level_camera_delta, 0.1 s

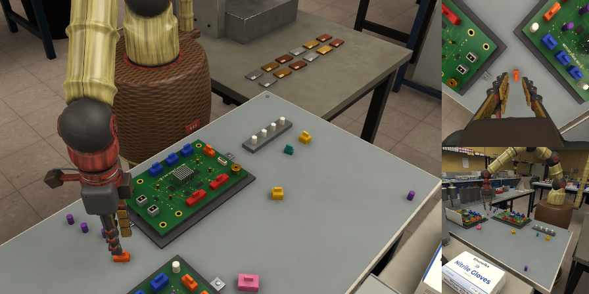R -193 661 504, 1 100 2, 4 2 -100, 30. Base. Camera 1610, 1 65 76, 100 -1 0

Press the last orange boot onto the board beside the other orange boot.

R500505499498501501501 B500500500
